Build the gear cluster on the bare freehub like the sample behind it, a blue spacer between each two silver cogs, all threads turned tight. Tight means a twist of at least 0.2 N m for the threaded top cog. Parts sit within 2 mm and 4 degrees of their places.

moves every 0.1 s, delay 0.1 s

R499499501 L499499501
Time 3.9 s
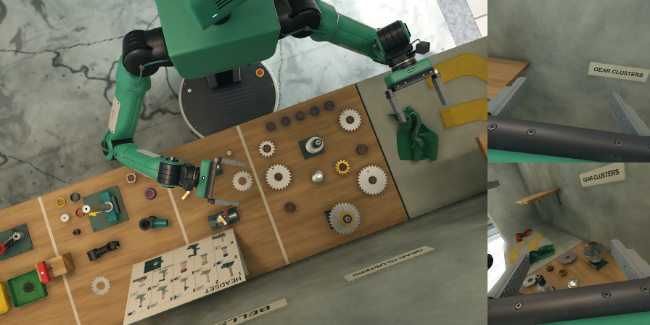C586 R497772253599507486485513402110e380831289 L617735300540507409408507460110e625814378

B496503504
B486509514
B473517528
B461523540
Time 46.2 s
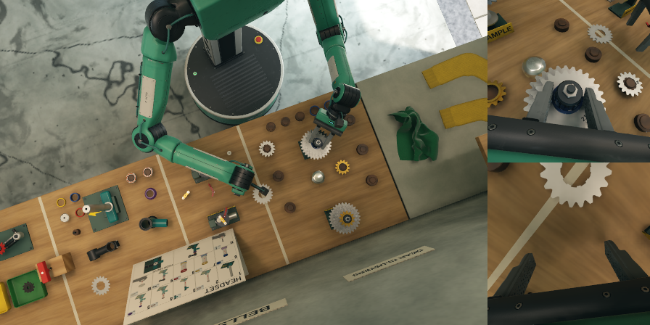C586 R496857259500600500469500405095e412817297 L565835292464562430411500546041e583850409

R510495496 L500499501500500500513
R519492490499501499500e522501495 L500499502
R520492490496503494500 L505496509e500501503
R515494493493506488500 L510492519
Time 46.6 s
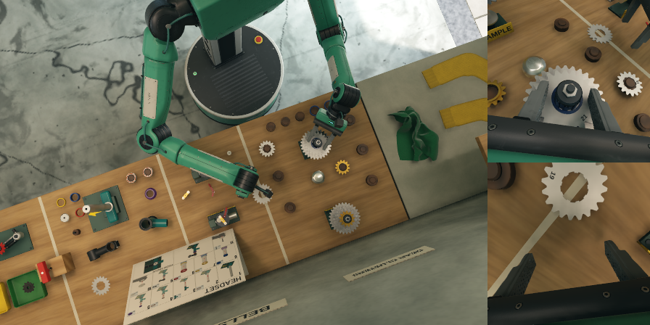C586 R502856256502600499468500405095e417817296 L565835293464562431411500546054e584850409

R511495494491507485500 L514488530
R511495494491507484500 L517487538500501500500
R512495493491507484500 L521494543e513501533
R513495493491508484500 L521503545e509503540
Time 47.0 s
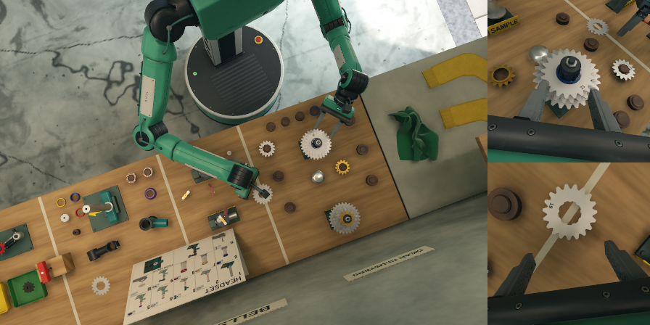C586 R507854253523596486458497409095e413820299 L572830306464562431412500547054e588851417

R512494494491508484500 L519513544500501501500e505504546
R511494494491507484500 L517521543500502500500e502503549
R511496493491507484500 L515525541e499501550
R511498493491508484500 L514527540500501500500e496499549
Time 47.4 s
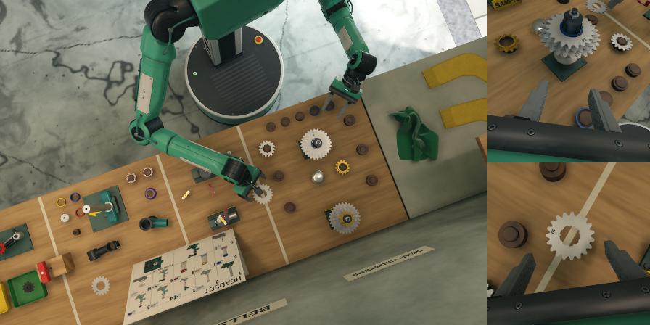C586 R512852250542586471448497415095e407825305 L580837325462562431412500548054e590852437

R510500494491507484500 L512529534e493499543
R508502494492506486500 L508529526501501500500e492499533
R506507495495504491500 L503525513
R505512497498502496500 L500518502
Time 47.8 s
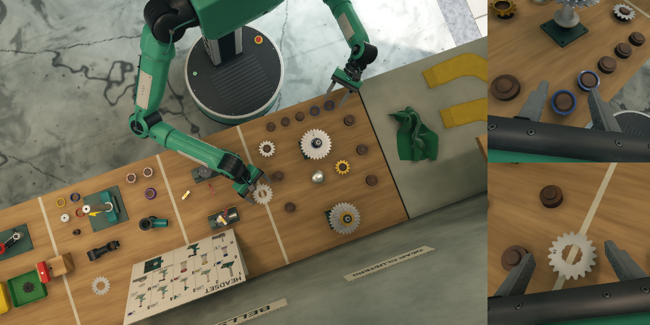C586 R516852247556571457439500421095e404832312 L584849338461563432413500549054e587852456

R503510498 L499510499
hold
hold
L499499501
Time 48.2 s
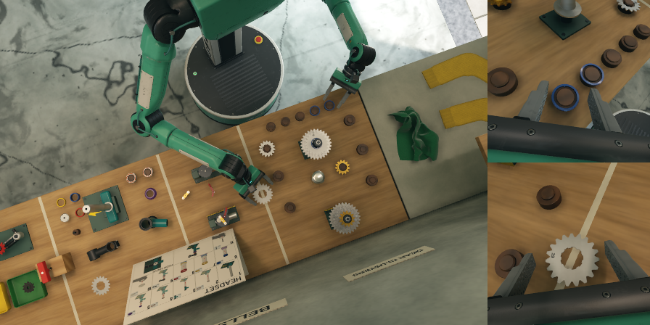C586 R518856246557570456438500421095e405834314 L584853337462563432413500549054e585852458

hold
hold
L499499500
R499499501
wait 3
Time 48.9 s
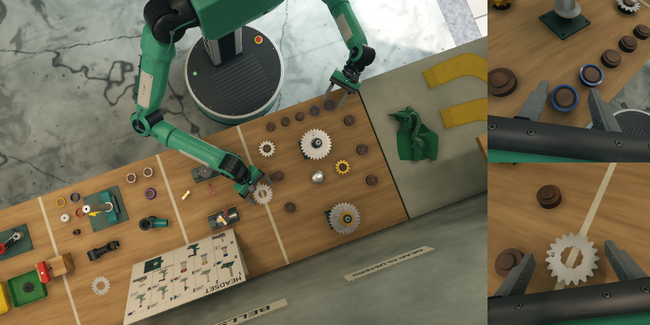C586 R517856246556570456438500421095e405834314 L584853337462563432413500549054e585852458

R503505497
R506510494
R505512496 L500500500
R502510499
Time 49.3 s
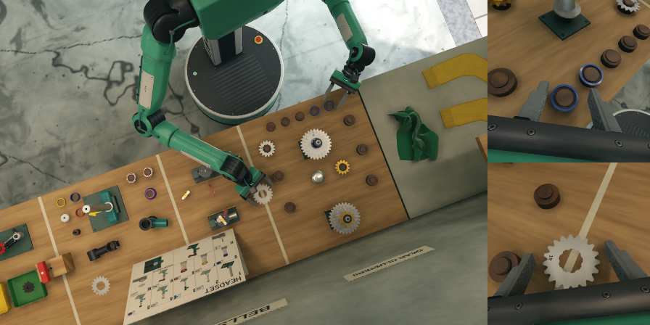C586 R519859244556570456438500421095e407834314 L584853337462563432413500549054e585852458

R499506501
R499501501
R499501501500500500460
R499501501500500500460
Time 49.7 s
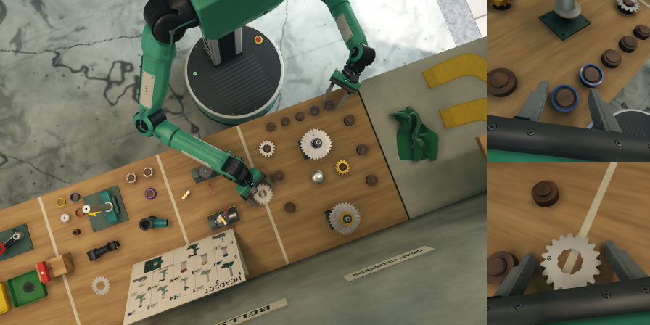C586 R519861244557569456438500421095e408835315 L584853337462563432413500549054e585852458

R499501501500500500460
R500501500500500500490
R500494501500499500490
R501481501500498500490
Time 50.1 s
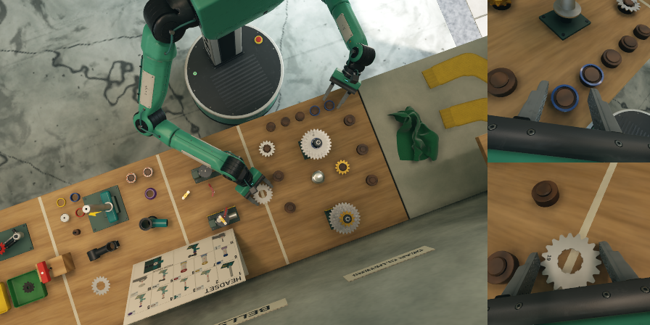C586 R519861244557569456438500421080e407835315 L584853337462563432413500549054e585852458

R508468507500495500500
R518462518500491500500
R527462528500489500500
R533466533500487500500
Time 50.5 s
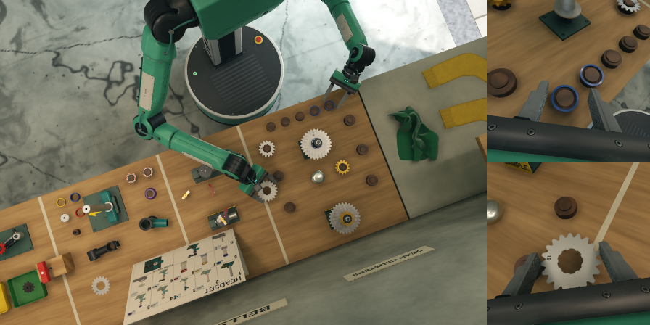C586 R524848249561569461446500416080e408832311 L584853337462563432413500549054e585852458

R536469536501487500500
R536470536501487500500
R536470536500487499500
R535470535500487499500
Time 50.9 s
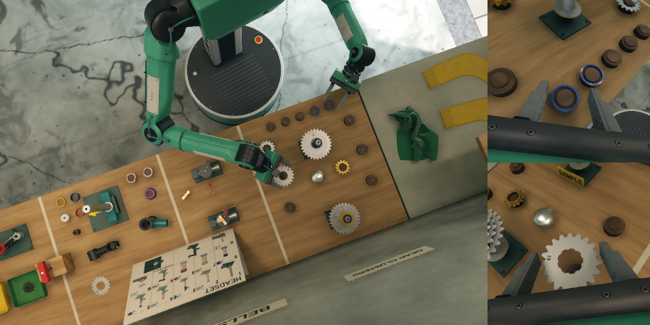C586 R539835264567570474463500407080e418830306 L584853337462563432413500549054e585852458

R535471536500487500500 L499499501
R536472537500487500500
R535478536500487500500
R534486535500488499500
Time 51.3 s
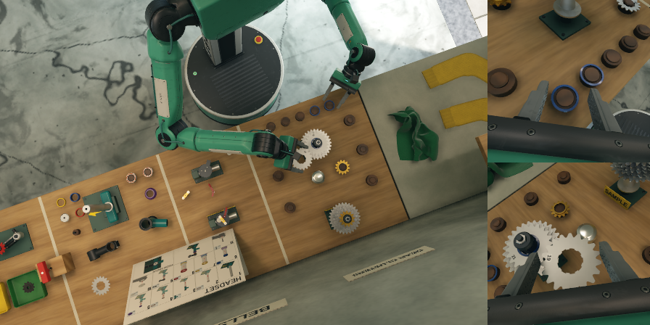C586 R555823280571570487482500402080e431827301 L584853337462563432413500549054e585852458

R531494532500490499500
R527501529500493500500
R519507521500495500500
R509513512
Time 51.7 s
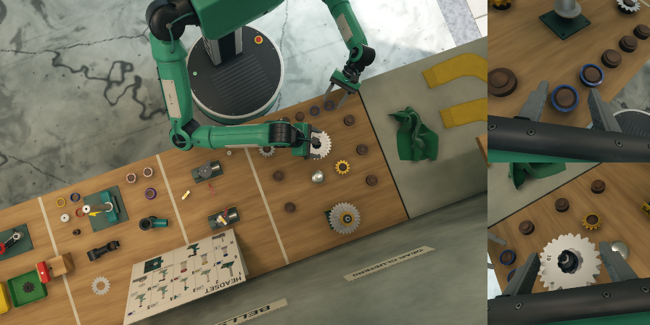C586 R567822292571570496495500400080e444826300 L584853337462563432413500549054e585852458

R502512504
R499506501
hold
hold
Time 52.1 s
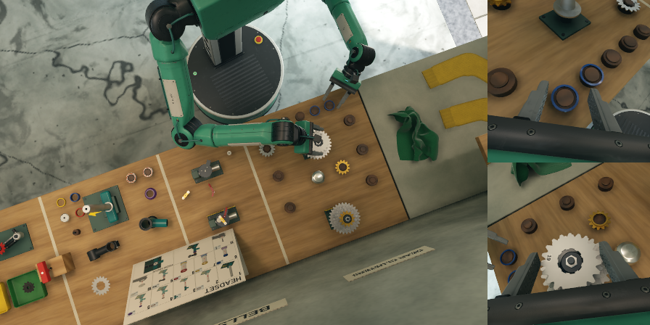C586 R569827294572570497496500400080e445828302 L584853337462563432413500549054e585852458

hold
R498502500
R498505499
R499508499
R499510500e499507506
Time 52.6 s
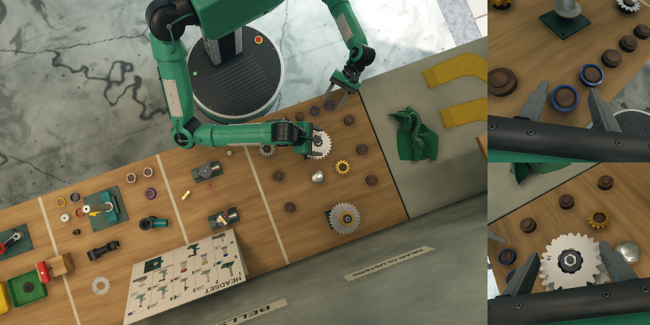C586 R569828294572570497496500400080e444828302 L584853337462563432413500549054e585852458

R499512501
R499512501
R499507501
hold
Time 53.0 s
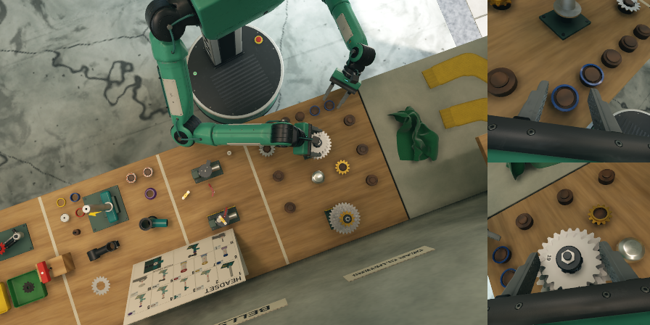C586 R569834294572570497496500400080e444831305 L584853337462563432413500549054e585852458

hold
hold
R499500500500500500513 L498506497
L497512495
L497513496
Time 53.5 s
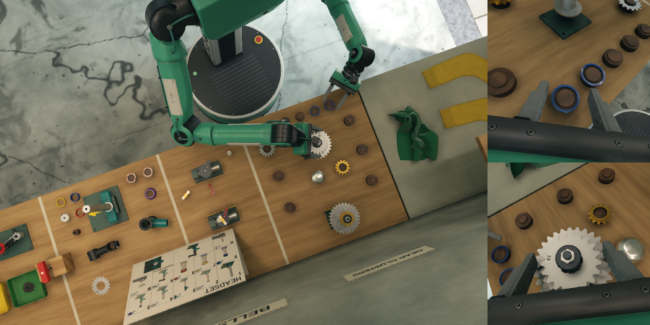C586 R569834294572570497496500400093e443831305 L583855336461563432413500549054e585853458

R497498501 L499510499
R488494502 L500506500
R476490502500501500500 L499502501500500500460
R463485499500504499500 L498499501499500500460
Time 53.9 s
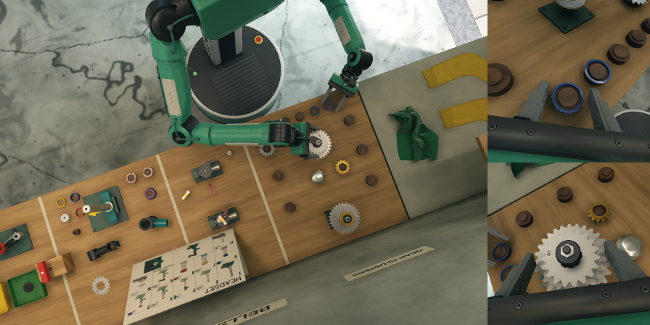C586 R566833294572570497496500400093e442831305 L583859335461563432413500549054e583853458

R454482496500508499500 L499498500499500500460
R449482490499510499500 L499498500500500500490
R450482483499511499493 L499499500500500500490
R451485476499511499500 L499499500500500499490
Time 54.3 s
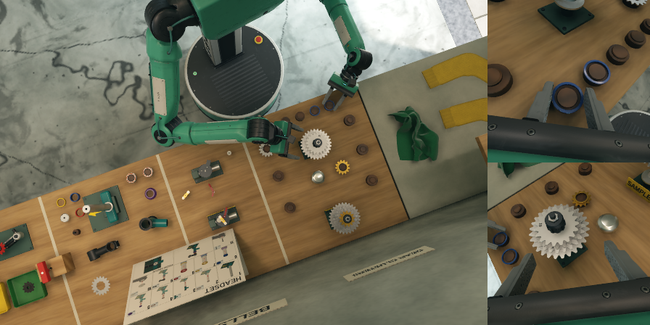C586 R546826291572568488484499401093e426830304 L583859335461562432413500549042e583853458

R453486471499511499500 L500497501
R454486469499511499500 L500488500500500500500e502500494
R454486469499512499500 L499477498e505499489
R454486469499511499500 L495467491e509499479
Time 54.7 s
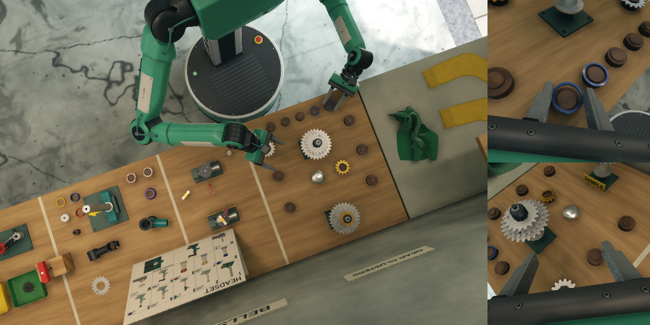C586 R526820278570567475468498405086e408826305 L583856335461562432413500549042e584853458

R453486469499511498500 L491462482e511500467
R453487469499511498500 L487463472500499500500
R454487469499511499500 L484465466
R454486468499512499500 L484467464500499500500
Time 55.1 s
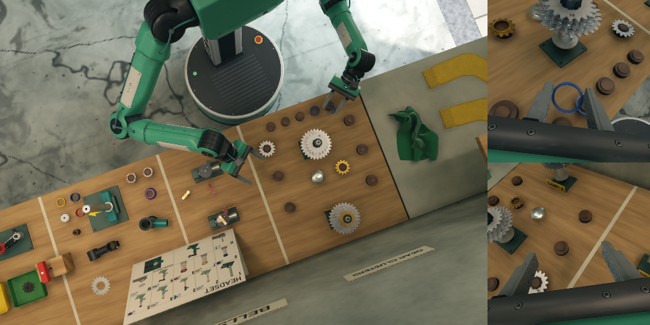C586 R507814264567565463453499412086e391819308 L579841326462563432413500549042e588853445

R454486469499512499500 L484468465
R453486470499511499500 L484467465499499500500e499493447
R453486470499511499500 L484469465e497491448
R454486470499511499500 L483476464500499500500e495490453
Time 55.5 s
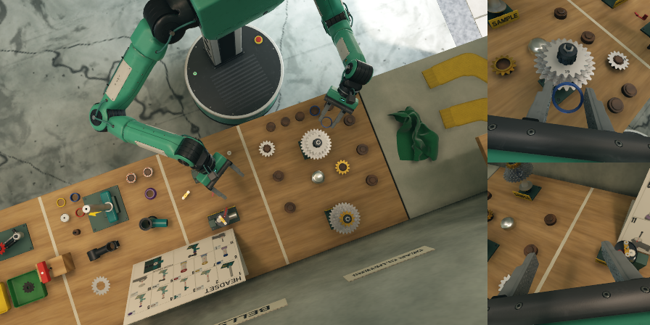C586 R487808250560563452438499421086e377810312 L572827310463562431412500548042e590851423

R454486470499511499500e479483510 L484485465e493491459
R454486470498511499500 L486496469500499500500
R454486471499512500500 L489505476499499500500
R454485471499512500500 L494511487
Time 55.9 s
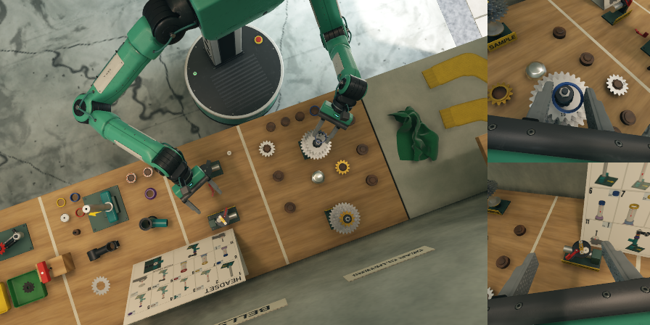C586 R467803237553562442426499432086e366802317 L566823295464563431412500547042e587847405

R453486471499511499500 L498513496
R453486471498511499500 L501509501
R453486471498511499500
R454486471499511499500
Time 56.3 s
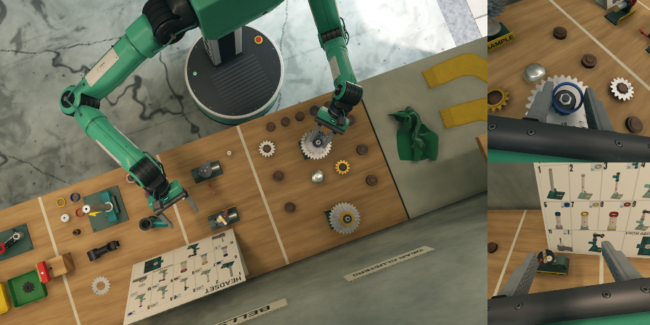C586 R447797223543560433416499445086e359794321 L565827292464562431411500546042e585848405

R456486473499511499500 L500499501
R465489479499508500500
R474492485499504500500
R486494493
